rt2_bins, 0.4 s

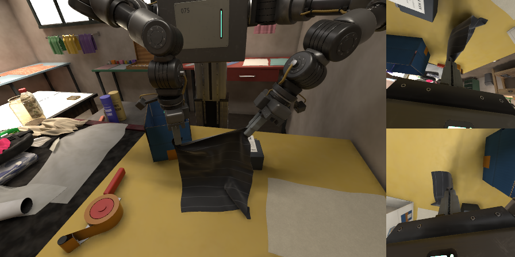R 526 -28 1031, 0 0 -100, -91 -42 0, 2. L 489 187 1051, 10 -57 -82, 98 17 0, 2. Base. Camera 957 141 1366, -81 -22 -54, -20 98 -8

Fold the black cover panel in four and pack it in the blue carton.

0 119 126 120 128 128 128 255 120 126 119 128 128 128 254 128 128 128
